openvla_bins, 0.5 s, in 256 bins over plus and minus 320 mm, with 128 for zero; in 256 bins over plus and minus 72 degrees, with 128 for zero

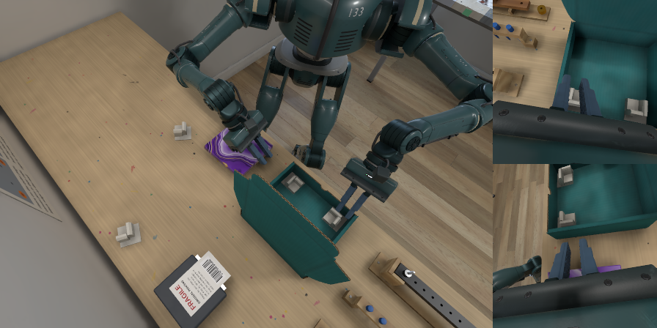R 51 -19 709, 55 68 48, -62 72 -30, 16. L 242 113 633, -42 83 37, -70 -56 44, 16. Base. Camera 710, 5 -48 -88

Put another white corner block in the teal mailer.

76 108 140 126 117 115 37 128 128 128 128 128 128 37 128 128 128
